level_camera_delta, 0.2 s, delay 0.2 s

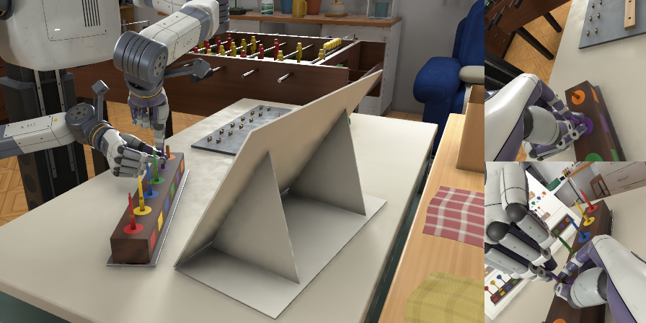R -173 375 886, 96 27 -4, -4 0 -100, 0, tips 15 37 124, 17 55 125, 6 45 63, -10 43 56, -22 42 51. L -171 339 887, 0 100 0, 15 0 -99, 0, tips 13 -40 124, 16 -55 126, 6 -44 65, -10 -42 58, -22 -41 53. Base. Camera 448, 0 40 92, 100 0 0

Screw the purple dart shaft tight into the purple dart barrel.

R499500500t501513495i502490496m500500500r500500500l501500501 L501500500500498500506t502509500i499494499m500501507r500501505l501502505 B500500500
